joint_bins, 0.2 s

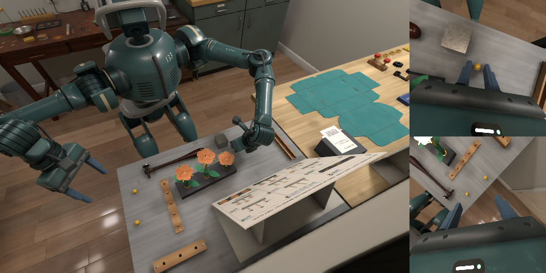R joints 147 86 -120 116 -72 92 -8, 378 -360 192, 27 23 -94, 65 -76 0, 74. L joints 95 21 -107 71 -62 101 -141, 452 133 21, -50 8 -86, 16 99 0, 27. Torso joints 287. Base. Camera 749 -252 694, -49 36 -79, 62 78 -2

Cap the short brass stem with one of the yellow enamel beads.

128 128 128 128 128 128 128 172 127 128 128 129 127 126 128 63 128 128 128 128
